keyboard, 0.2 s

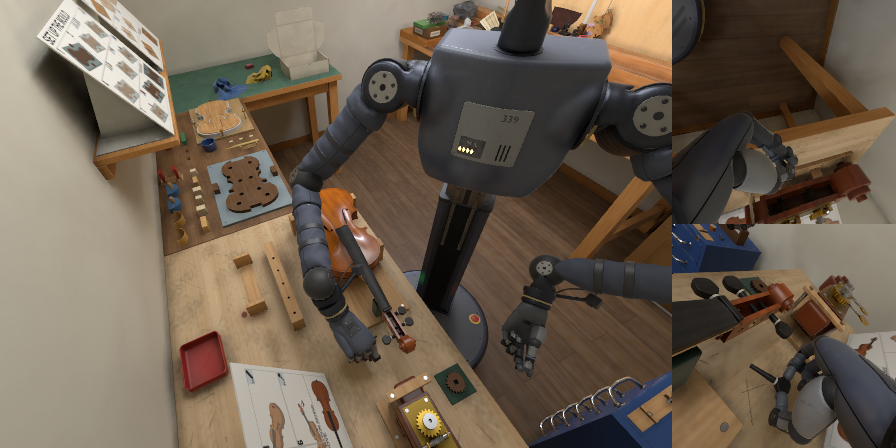R 21 783 294, 6 99 -10, 67 -11 -74, 8, tips 18 31 106, 18 62 108, 6 45 64, -10 43 57, -22 42 51. L 373 732 234, -48 0 -88, 0 -100 0, 0, tips 15 -42 124, 23 -50 126, 6 -50 125, -10 -42 60, -22 -40 55. Base. Camera 1610, -4 73 68, 100 6 0

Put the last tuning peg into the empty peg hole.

R> a1 r10 w2 k4 e5 l3 x8 thumb -1 2 0 index 0 -1 0 middle 0 1 -1
